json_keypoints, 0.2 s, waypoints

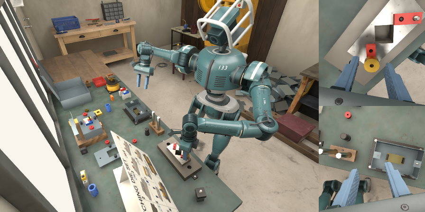R 385 -301 252, 31 6 -95, 16 -99 -1, 44. L 507 119 79, -1 1 -100, -97 -23 1, 44. Base. Camera 982 382 788, -58 -54 -61, -66 75 -3
{"right": {"points": [348.2, -307.9, 365.8, 380.1, -269.2, 252.1, 390.6, -332.4, 251.6]}, "left": {"points": [508.7, 117.6, 199.4, 475.9, 111.5, 79.8, 537.9, 126.0, 79.0]}, "base": [0.0, 0.0, 0.000]}

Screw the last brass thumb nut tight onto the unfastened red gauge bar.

{"right": {"points": [348.5, -307.7, 365.6, 380.4, -268.8, 252.0, 391.0, -332.0, 251.5]}, "left": {"points": [506.6, 121.1, 225.4, 473.8, 115.0, 105.8, 535.8, 129.5, 105.0]}, "base": [-0.6, -0.1, 0.000]}
